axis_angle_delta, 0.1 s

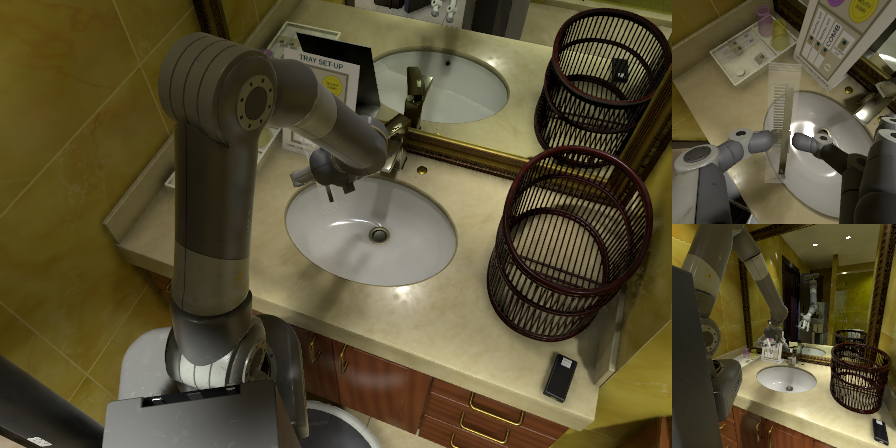R 519 -193 253, 52 25 -82, 31 -95 -8, 22, tips 0 -25 158, 30 122 160, 0 20 160, -30 122 159. Base. Camera -277 -169 1184, 57 -3 -82, -12 -99 -5

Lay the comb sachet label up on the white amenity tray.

position: 0.4 5.3 -1.4; rotation: 0.18 -0.31 0.93 8.6; gripper: 2.1; thumb: 0.0 0.1 0.0; index: 0.0 0.1 -0.1; middle: 0.0 0.0 0.0; ring: 0.0 0.0 0.0
base: 0.0 0.0 0.0
